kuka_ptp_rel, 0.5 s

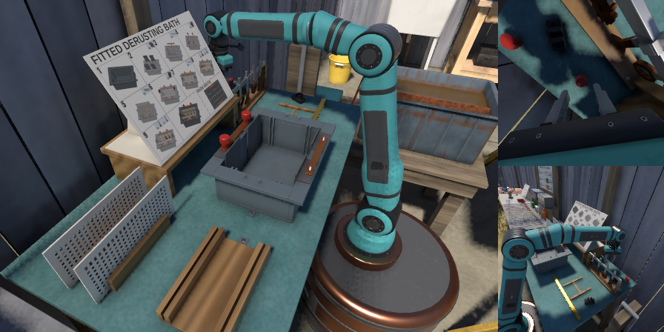R joints 2 11 85 0 84 -69, 775 -28 90, -1 0 -100, -92 39 0, 45. Base. Camera 84 910 639, 39 -65 -65, -86 -52 0

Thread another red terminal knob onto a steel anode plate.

PTP_REL {A1 -0.03, A2 0.05, A3 1.09, A4 0.00, A5 -1.14, A6 0.04}
